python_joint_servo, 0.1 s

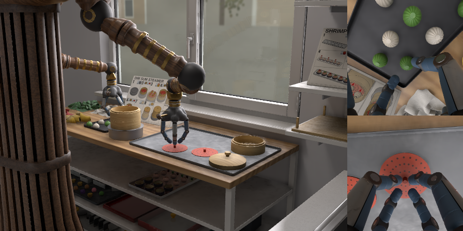R joints 77 61 -117 112 52 -79 14, 510 -339 49, 0 0 -100, 85 53 0, 25, tips 0 -22 179, 22 0 179, 0 23 179, -23 0 179. L joints 42 61 -93 71 66 -77 14, 756 277 61, -1 -4 -100, -95 30 0, 43, tips 0 31 179, 146 0 158, 0 -32 179, -146 0 157. Torso joints 491. Base. Camera -1127 -1369 670, 82 52 -25, 53 -85 0
right.servo_j([1.339, 1.070, -2.047, 1.958, 0.913, -1.375, 0.247])
right.gripper.move(0.025)
right.move_thumb(0.000, -0.022, 0.179)
right.move_index(0.022, 0.000, 0.179)
right.move_middle(0.000, 0.023, 0.179)
right.move_ring(-0.023, 0.000, 0.179)
left.servo_j([0.736, 1.063, -1.622, 1.234, 1.144, -1.350, 0.245])
left.gripper.move(0.043)
left.move_thumb(0.000, 0.031, 0.179)
left.move_index(0.146, 0.000, 0.158)
left.move_middle(0.000, -0.032, 0.179)
left.move_ring(-0.146, 0.000, 0.157)
torso.move(0.491)
base.move(0.000, 0.000, 0.000)

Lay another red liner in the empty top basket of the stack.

right.servo_j([1.338, 1.057, -2.060, 1.935, 0.898, -1.359, 0.239])
left.gripper.move(0.044)
left.move_index(0.145, 0.000, 0.158)
left.move_ring(-0.146, 0.000, 0.158)
